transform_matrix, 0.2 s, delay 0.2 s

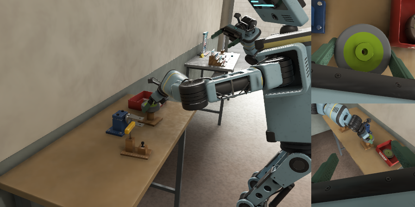R 385 -55 416, 37 83 -41, 92 -27 28, 110. L 600 286 82, 58 4 -82, 6 -100 0, 99. Base. Camera -107 1252 593, 53 -76 -38, -81 -58 3
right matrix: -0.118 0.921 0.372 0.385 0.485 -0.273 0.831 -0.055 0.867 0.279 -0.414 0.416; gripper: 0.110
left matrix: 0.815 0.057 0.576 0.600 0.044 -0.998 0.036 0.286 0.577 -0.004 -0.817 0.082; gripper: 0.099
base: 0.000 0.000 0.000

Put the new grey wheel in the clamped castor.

right matrix: -0.119 0.921 0.372 0.384 0.485 -0.273 0.831 -0.055 0.867 0.279 -0.414 0.416
left matrix: 0.815 0.114 0.568 0.553 0.093 -0.993 0.066 0.333 0.572 -0.001 -0.821 0.128; gripper: 0.090
